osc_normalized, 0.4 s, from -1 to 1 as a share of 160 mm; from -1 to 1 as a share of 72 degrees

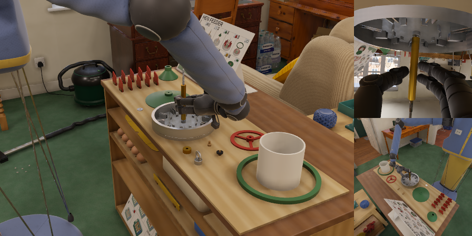R 645 -277 111, -19 95 -26, -98 -20 -1, 18, tips 0 -20 176, 15 20 178, -15 20 178. Base. Camera 66 -1439 706, 38 81 -46, 90 -43 -1

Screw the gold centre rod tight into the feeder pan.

[0.000, 0.029, 0.109, -0.298, -0.060, 0.017, 0.69, 0.000, -0.014, 0.006, 0.000, 0.007, 0.007, 0.000, 0.007, 0.006, 0.000, 0.000, 0.000]
